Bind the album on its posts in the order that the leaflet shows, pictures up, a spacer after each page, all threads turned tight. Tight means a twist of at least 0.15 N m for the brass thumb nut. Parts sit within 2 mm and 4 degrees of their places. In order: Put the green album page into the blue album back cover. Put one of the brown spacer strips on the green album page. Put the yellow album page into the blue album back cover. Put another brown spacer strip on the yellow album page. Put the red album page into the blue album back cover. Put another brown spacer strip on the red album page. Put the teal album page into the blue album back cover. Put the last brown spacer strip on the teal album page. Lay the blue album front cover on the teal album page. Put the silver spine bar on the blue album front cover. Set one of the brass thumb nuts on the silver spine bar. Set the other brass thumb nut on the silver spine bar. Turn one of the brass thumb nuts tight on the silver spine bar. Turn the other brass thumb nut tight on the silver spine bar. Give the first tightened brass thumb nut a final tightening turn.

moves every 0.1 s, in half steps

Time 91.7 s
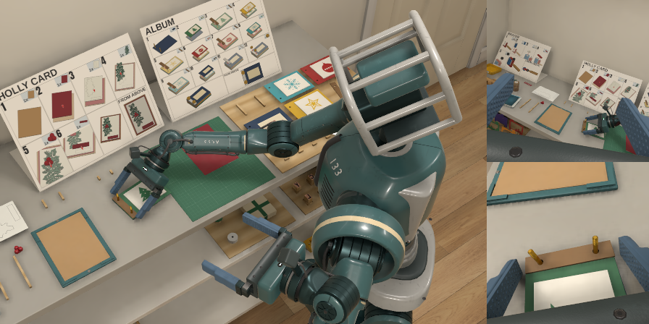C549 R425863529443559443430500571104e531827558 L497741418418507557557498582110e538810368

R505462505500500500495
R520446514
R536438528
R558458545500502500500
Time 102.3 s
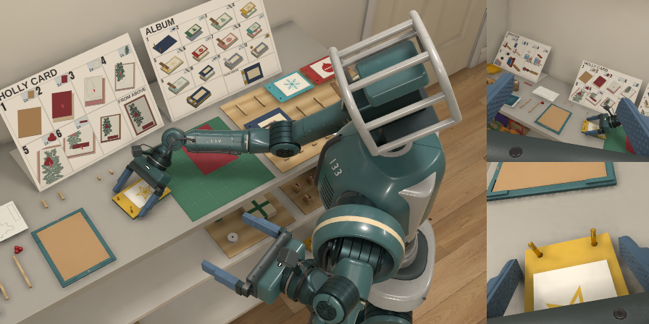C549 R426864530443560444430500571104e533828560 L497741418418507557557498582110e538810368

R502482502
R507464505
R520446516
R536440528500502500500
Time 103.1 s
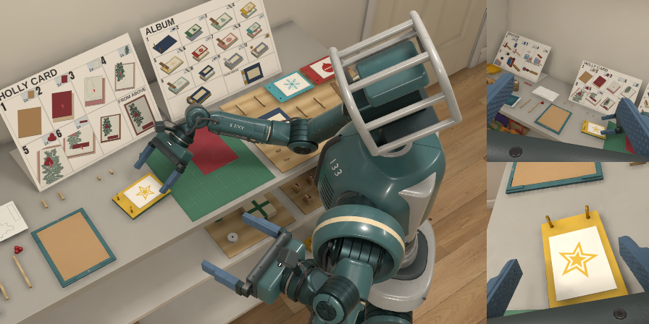C549 R443851543441560447433500574104e549837571 L497741418418507557557498582110e538810368

R587502561500504500500
R585500562500504500500e583520534
R585500564500506500500e583516530
R585502564500506500500e585510529
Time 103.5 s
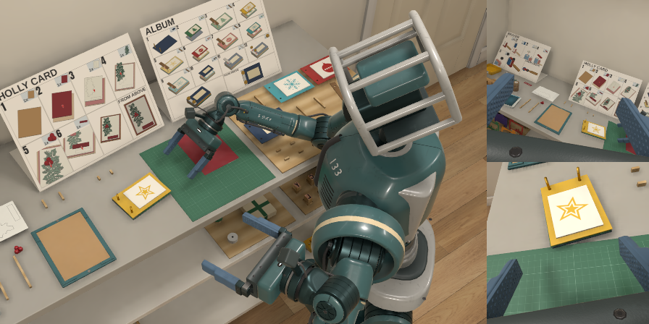C549 R462851557438560450436499577104e567842579 L497741418418507557557498582110e538810368

R585502564498506500500e586504529
R585502564498506500500e586498525
R585502564500506500500e586494523
R585502564500504500500e585490517
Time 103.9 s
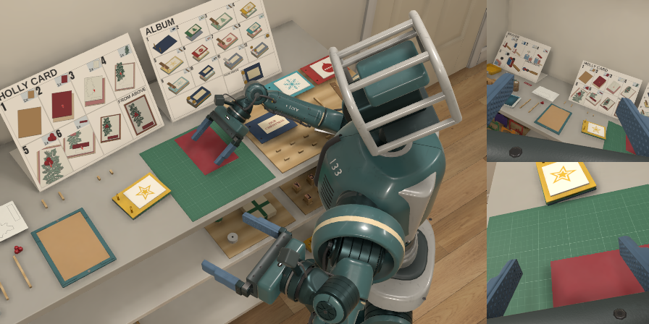C549 R480852570436560453440500580104e586842585 L497741418418507557557498582110e538810368

R585502564500506498500e582486513
R585502564500506498500e582484507
R585502565500506500500e579484502
R585502565500506500500e574484496
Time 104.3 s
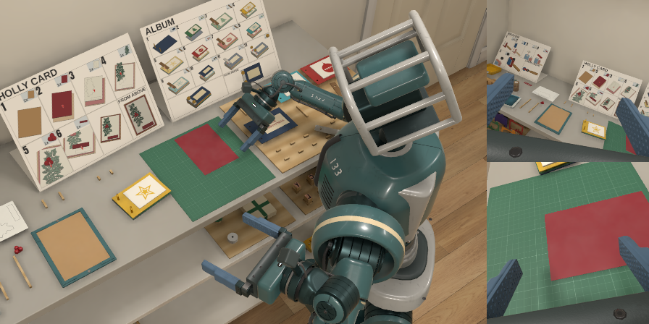C549 R499852584434561455444500583104e604839586 L497741418418507557557498582110e538810368

R585502565500506500500
R585502564500506500500
R585502565500506500500
R585502565498506500500
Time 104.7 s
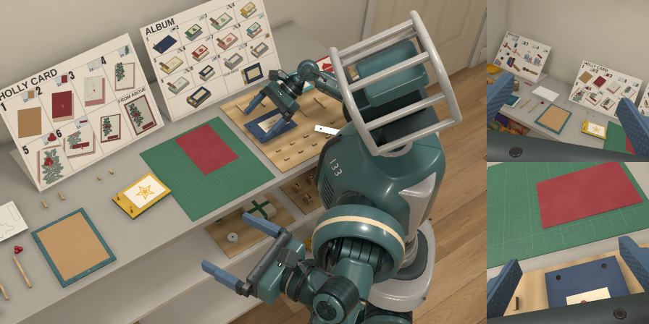C549 R515852596433561458447500585104e618835584 L497741418418507557557498582110e538810368

R585504565498506500500
R585504565500506500500e538488483
R585502567500508500500
R585502565500508500500
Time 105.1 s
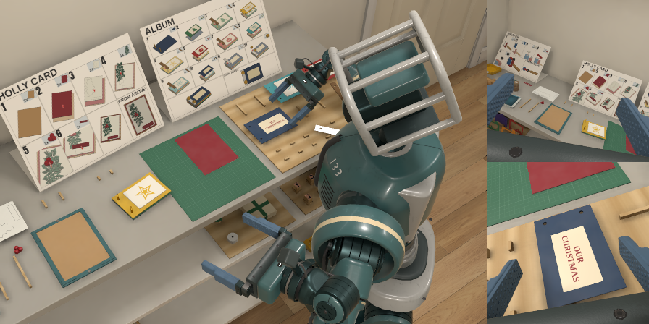C549 R535852611430560461451500587104e627831581 L497741418418507557557498582110e538810368

R587502565500506500500
R587502565500506500500
R585502565500506500500
R585504564500506498500
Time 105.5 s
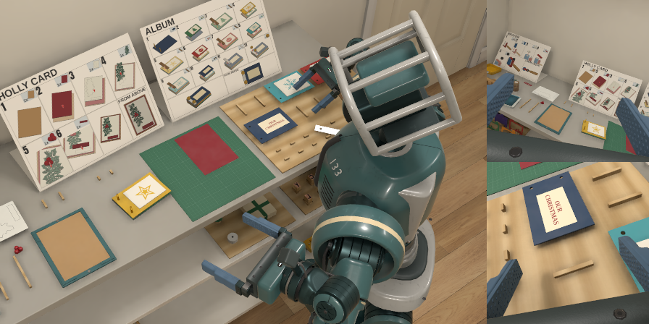C549 R554853625428560464455500589104e632827581 L497741418418507557557498582110e538810368

R585502564500506498500
R585502564502506500500
R583502562502506500500
R574502555500506500500
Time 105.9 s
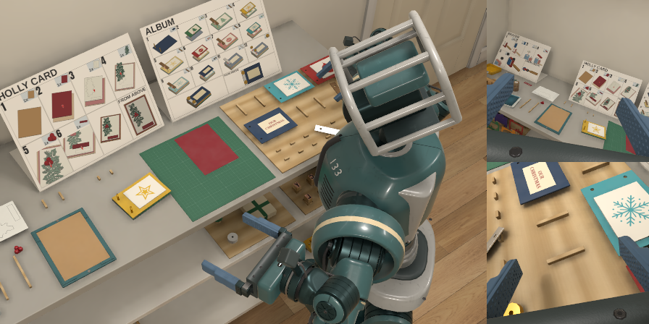C549 R572853639427560468459500591104e635822585 L497741418418507557557498582110e538810368

R556502543500506498500
R536502530
R518500514
hold
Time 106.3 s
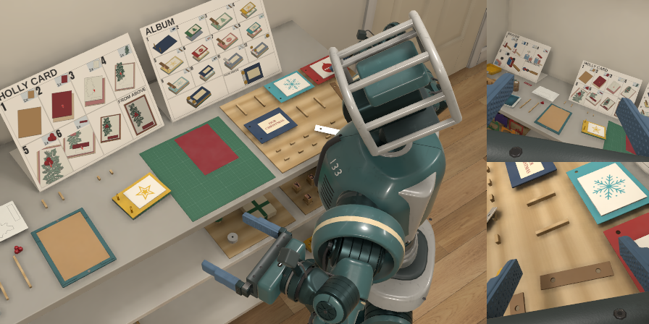C549 R581853645426560469462500592104e635819588 L497741418418507557557498582110e538810368

hold
hold
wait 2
R500502500
hold
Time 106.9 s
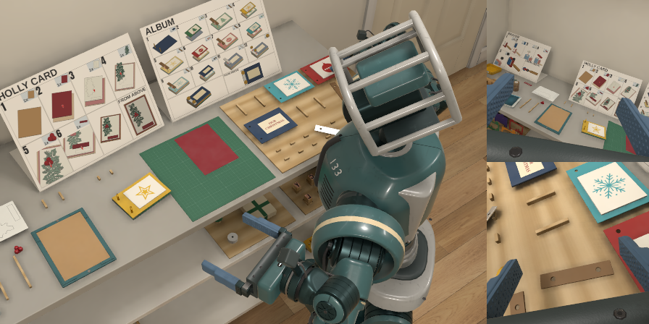C549 R581853645427561470462500592104e635819588 L497741418418507557557498582110e538810368

hold
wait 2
Re508490501
Re516478502
R502500498500502500500
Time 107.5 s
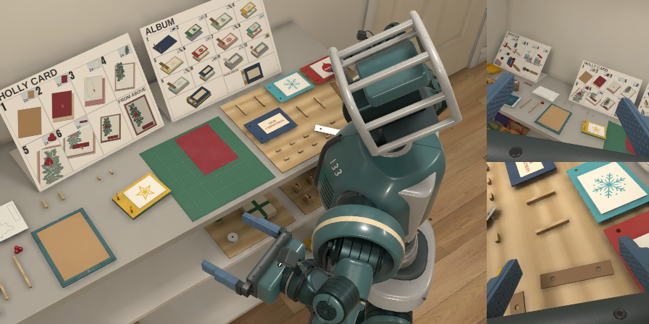C549 R581853645427561470462500592104e636817589 L497741418418507557557498582110e538810368

R504498497500508500500
R506500497500514500500
R507500495500524500500
R511500494500532498500
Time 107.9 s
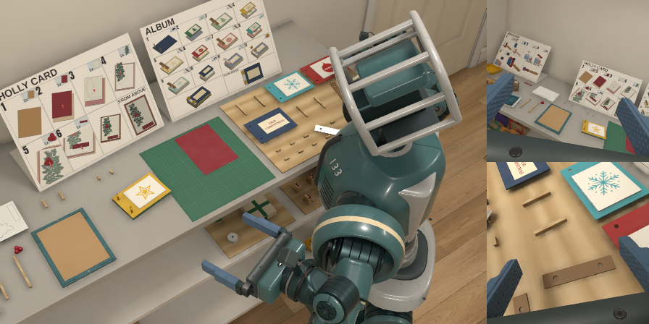C549 R582853644424561478472500596104e640818584 L497741418418507557557498582110e538810368

R515500492500534498500
R515500494500536500500
R515500494498536500500
R517500492498536500500
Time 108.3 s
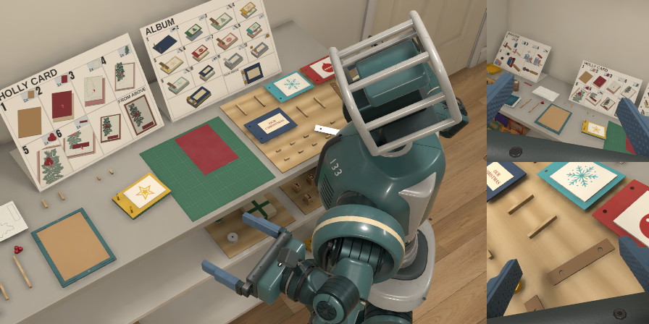C549 R585853643422562498498501600104e645821571 L497741418418507557557498582110e538810368

R517500492500536498500
R517500492500538498500
R517500494500536500500e504514441
R519500493500536500500e500514441
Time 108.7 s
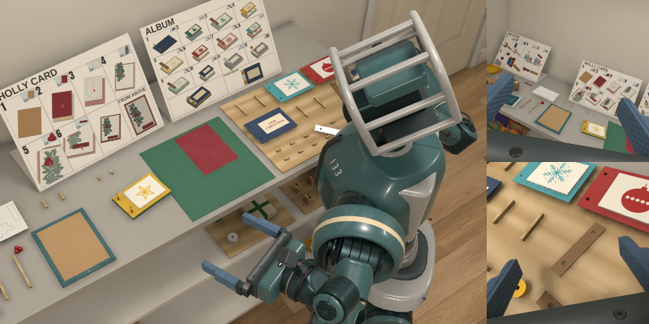C549 R589853641425563520526501597104e647823558 L497741418418507557557498582110e538810368

R519500491500536498500
R519500491500536498500
R519500491500536498500
R519500491498536500500
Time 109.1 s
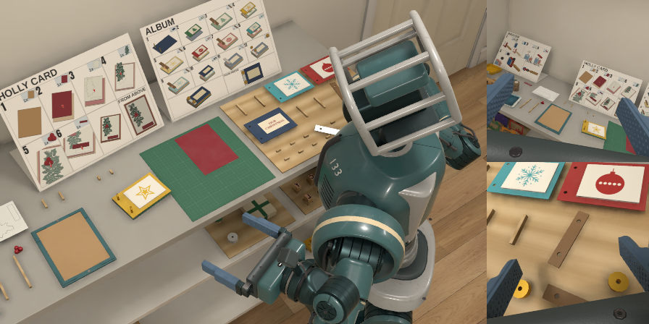C549 R592853640432564537548501588104e648824546 L497741418418507557557498582110e538810368

R519500491498536500500
R521500489500536498500
R521500489500536498500
R519500489500536500500
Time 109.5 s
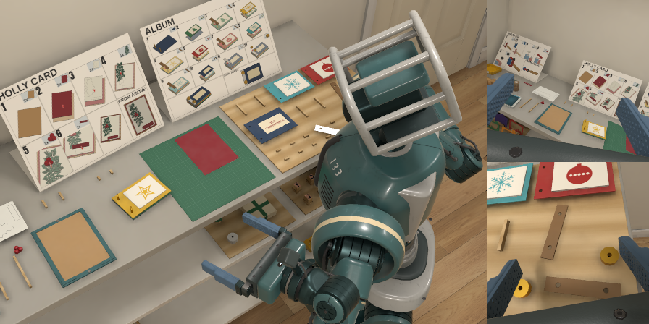C549 R598853638448565555573501568104e646825536 L497741418418507557557498582110e538810368

R519500491500534500500
R519500491500530498500
R513498494500522498500
R508500497500514500500
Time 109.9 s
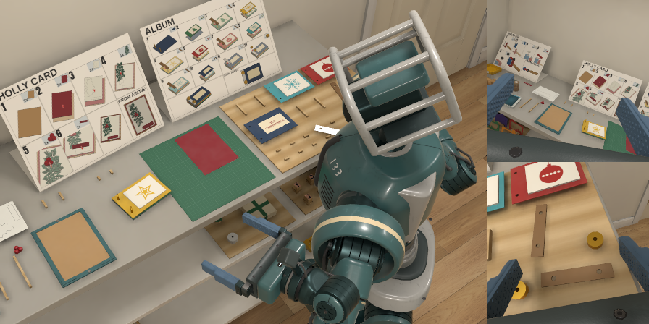C549 R601853636462566565586500551104e641828529 L497741418418507557557498582110e538810368

hold
R502500500500502500500
hold
hold
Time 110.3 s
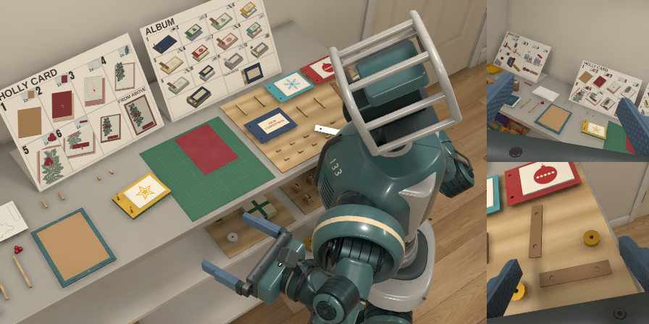C549 R602853636464565566588500548104e640829528 L497741418418507557557498582110e538810368

R500518498
R500536498
R500540500500498500500e497500496
R502536500e504496499
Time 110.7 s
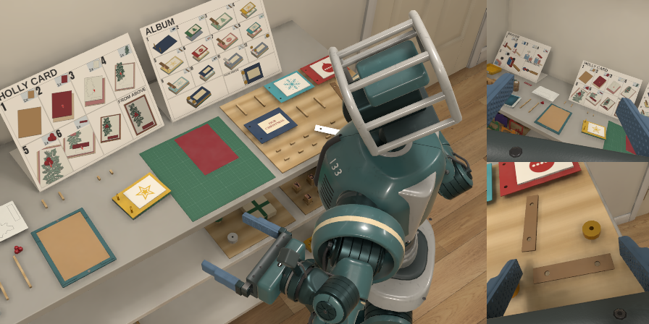C549 R602859636463565566587500549104e639830527 L497741418418507557557498582110e538810368

R502532500e506496499
R502526498e506494499
R500512500e504494501
R500504500
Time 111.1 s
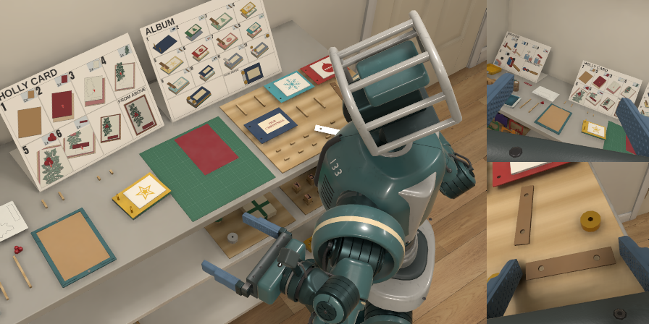C549 R602864636463565566587500549104e641829527 L497741418418507557557498582110e538809368

hold
hold
hold
R500504500500500498480
hold
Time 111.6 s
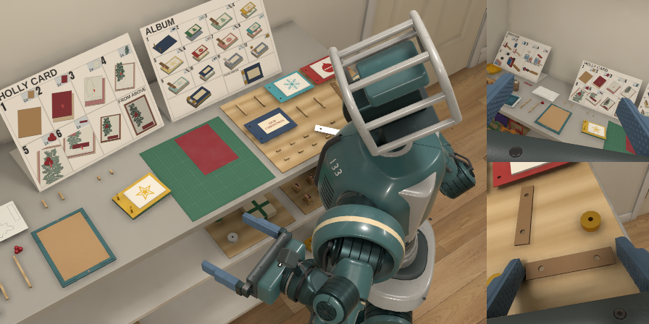C549 R602864635463565566587500549095e641828527 L497741418418507557557498582110e538810368

hold
hold
R500494500
R500476500
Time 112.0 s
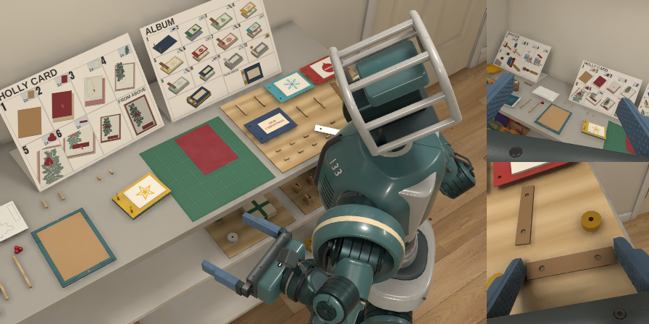C549 R602863635463565566587500549094e641828527 L497741418418507557557498582110e538810368

R481460496500494498500
R452458488500482500500
R427468481500472500500
R410484477500466500500
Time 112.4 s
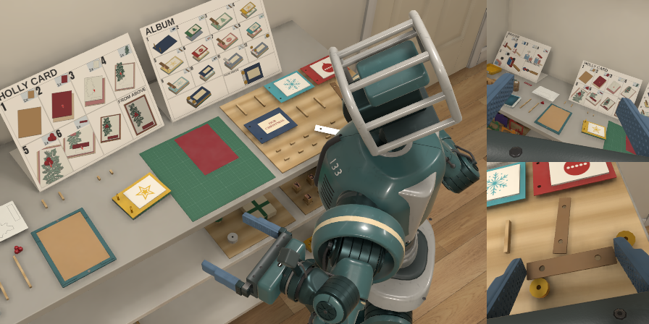C549 R590855633454566560579499561094e643827530 L497741418418507557557498582110e538810368

R404494476498462500500
R402498475498462500500
R404500474500462502500
R404500474500462502500
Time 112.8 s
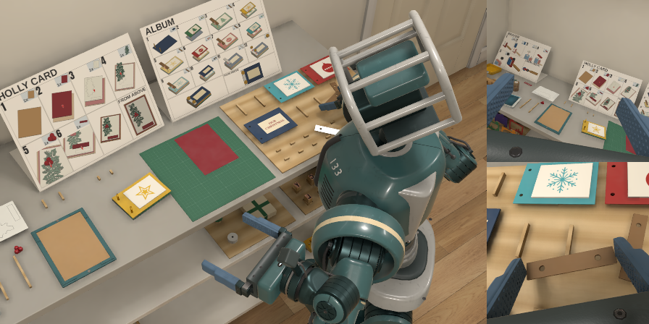C549 R572855628441566547562500579094e644828539 L497741418418507557557498582110e538810368

R406498474500462500500
R406498474500462500500
R406500472500464500500
R408500472500464500500
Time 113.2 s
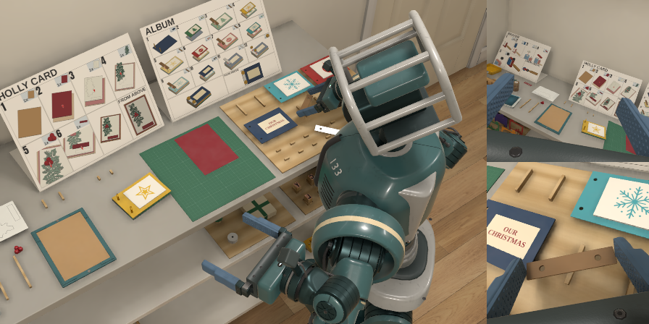C549 R549855621429566526534500594094e641830553 L497741418418507557557498582110e538810368

R405498470500462500500
R403498466498462500500
R402498458498464500500
R401498454500464500500
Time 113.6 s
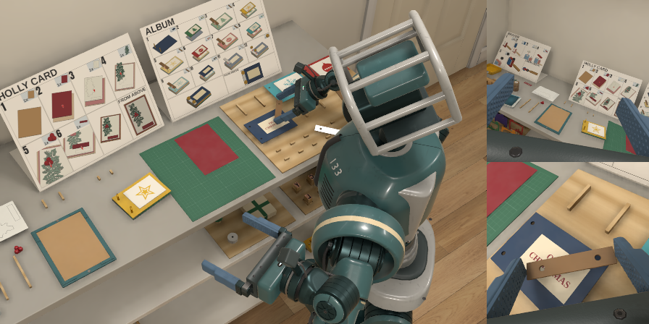C549 R531855615425566508510500599094e633833570 L497741418418507557557498582110e538810368

R403498452500466500500
R405498450500468500500
R404498446500470500500
R406498442500472500500
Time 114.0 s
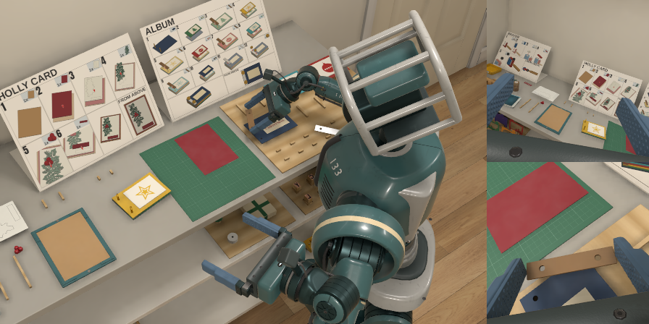C549 R507854602426566487483500599094e619834584 L497741418418507557557498582110e538810368

R409498439500472500500
R411498437500474500500e413512528
R411498437500476500500e409514516
R413498433498478502500e406514508
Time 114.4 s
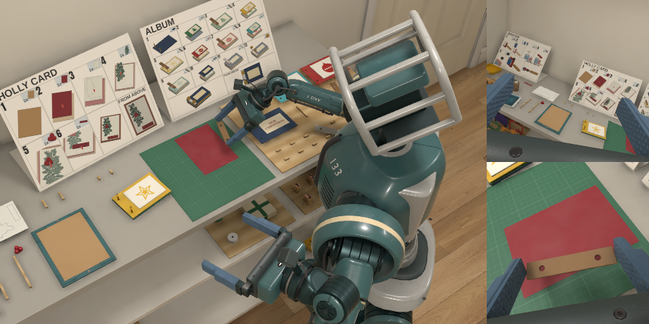C549 R490854590430566475466500594094e600836591 L497741418418507557557498582110e538810368

R415498433498478502500e407512500
R414498431500480500500e404510490
R414496429500482500500
R418498426500482500500
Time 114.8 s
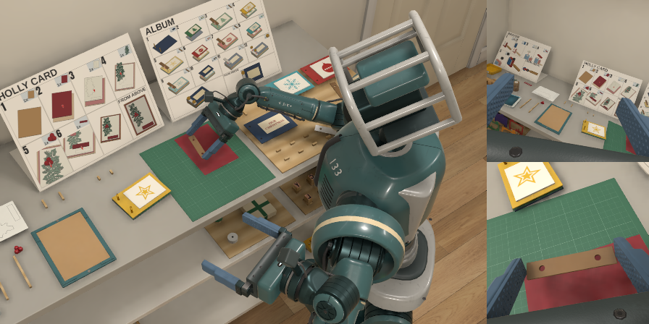C549 R469853573435566463451500587094e580838590 L497741418418507557557498582110e538809368

R420498426500482500500
R420498426498484502500
R420498426498486502500
R421498424500486500500e413488455
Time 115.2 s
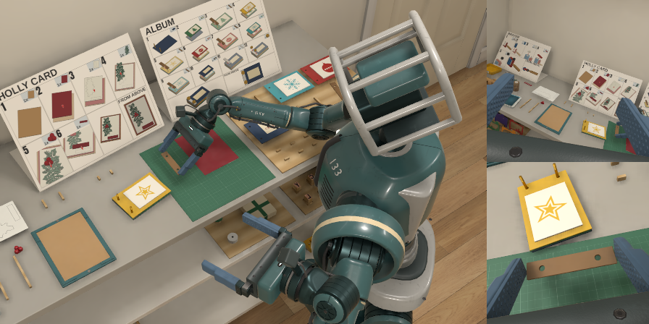C549 R452853557440566455440500580094e560837584 L497741418418507557557498582110e538810368

R423498421500486500500e415484451
R423498421500488500500e419478450
R425498423500488502500e423472450
R430498424500490502500
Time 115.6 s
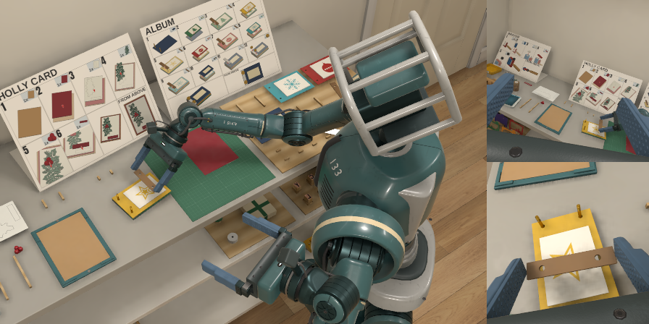C549 R436853540445566449432500573094e542832573 L497741418418507557557498582110e538810368

R443498437500492500500
R460498455500494500500
R477498475
R491500489
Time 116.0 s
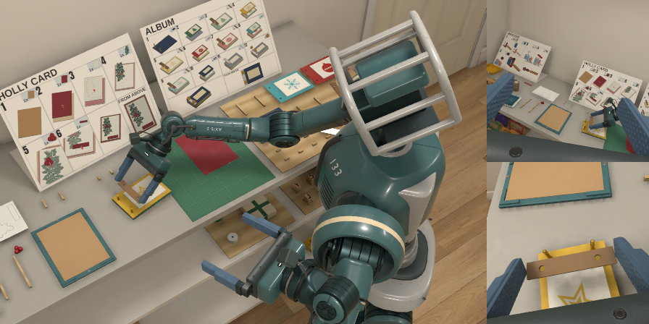C549 R428852532447566447430500571094e532826566 L497741418418507557557498582110e538810368

hold
R500500500
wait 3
R491502491498498502500
R482506482496498503500
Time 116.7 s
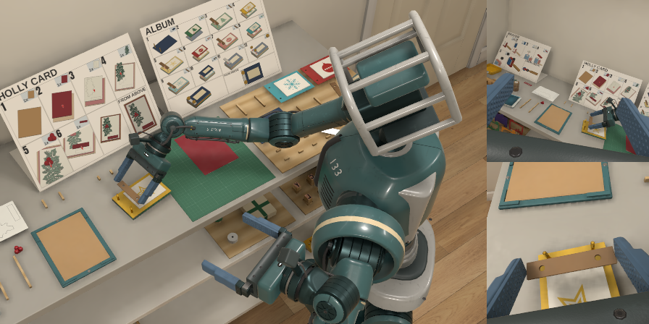C549 R428853532446566447430500571094e532825565 L497741418418507557557498582110e538810368

R479508479496500503500
R484510482498500502500
R491512489498500502500
R496514497
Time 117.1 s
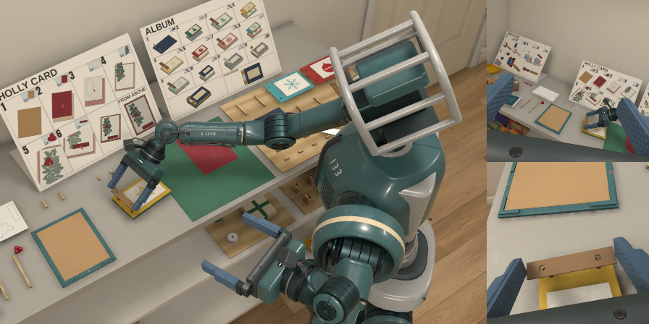C549 R424854528446563445429500570094e529823562 L497741418418507557557498582110e538810368

R500514500
R500510500
R500506500
hold
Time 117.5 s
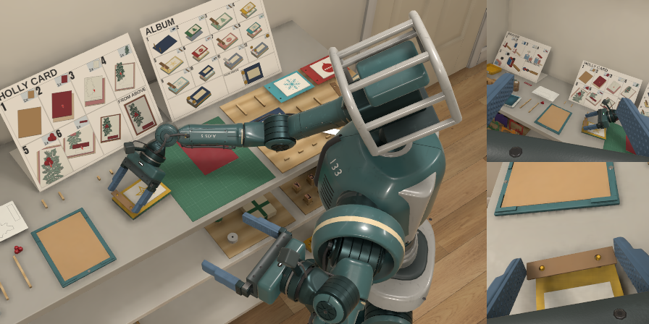C549 R424857527445563445429500570094e529824561 L497741418418507557557498582110e538810368

hold
R500502502
R500504502
R500512502
R500520500
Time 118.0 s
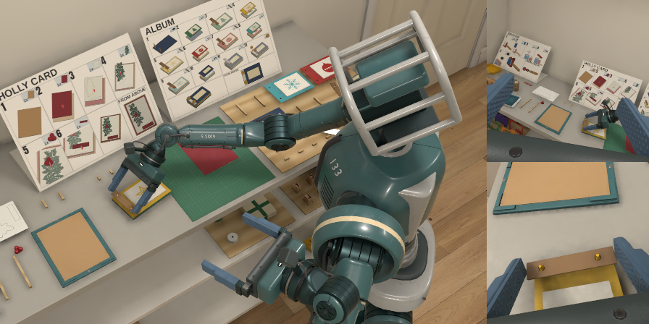C549 R424858528445563445429500570094e529824561 L497741418418507557557498582110e538810368

R500524500
R500520500
R500512500
R500504500500500500510
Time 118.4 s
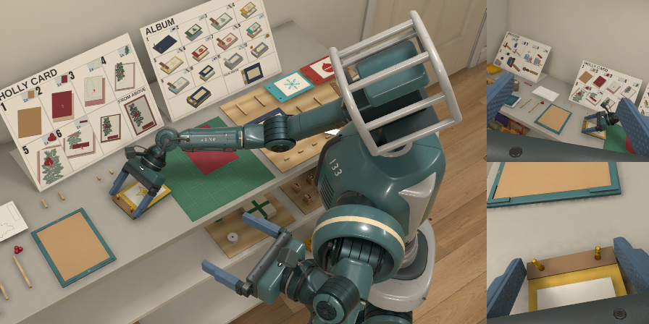C549 R424862527445563444429501570094e529824560 L497741418418507557557498582110e538810368

hold
hold
hold
R500496500
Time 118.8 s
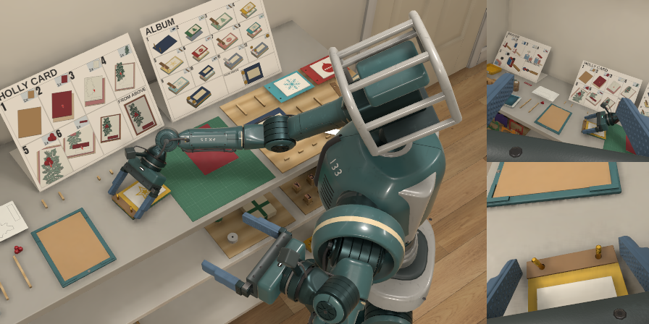C549 R424862528446563445429500570104e529824560 L497741418418507557557498582110e538810368

R502482502
R507464507500500500495
R523452523e521514525
R541448539e535524538
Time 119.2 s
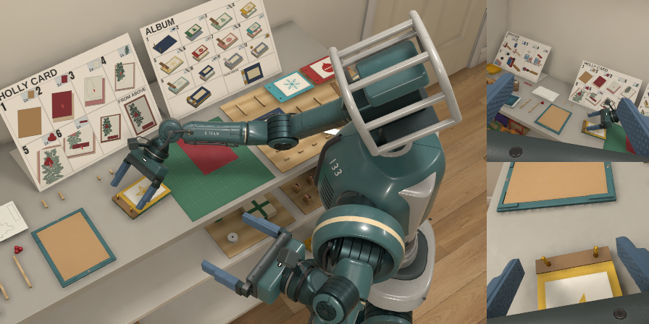C549 R427854531445563445429500570099e531825564 L497741418418507557557498582110e538810368

R560468559502502498500e551532550
R572488569
R578500574502502498500
R579500576502502498500
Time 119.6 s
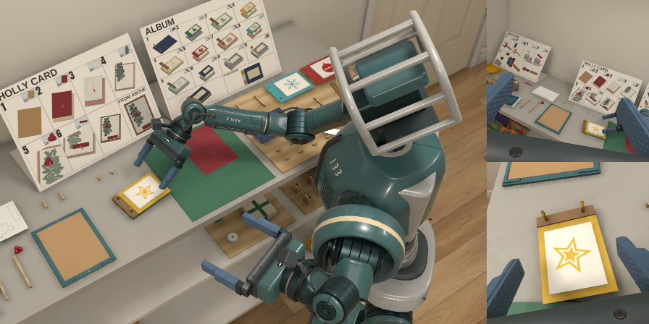C549 R443851546445565447431500572099e544832575 L497741418418507557557498582110e538810368

R578502574501502496500
R578502574e570514545
R579500576500502498500e572510541
R577500577502502498500e574502543
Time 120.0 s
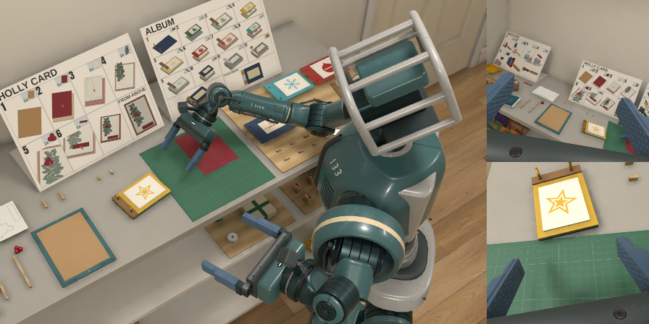C549 R460851563445566449432500573099e560835586 L497741418418507557557498582110e538810368

R577500577502502498500e572496543
R579502576502502498500e574494539
R579500576502502498500e573490535
R576500575501502496500e571486531
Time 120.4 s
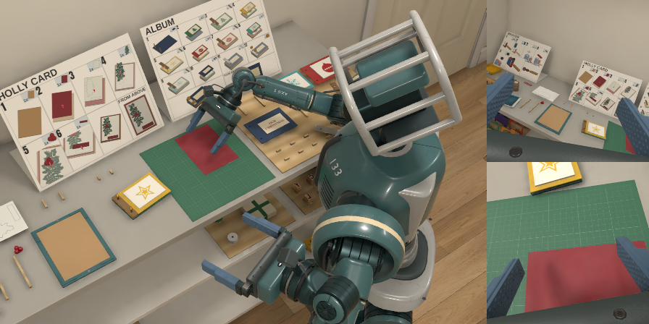C549 R474851577445568451433500574099e576834594 L497741418418507557557498582110e538810368

R576500575
R577500577502502498500
R577500577502504498500
R576500575e562480514
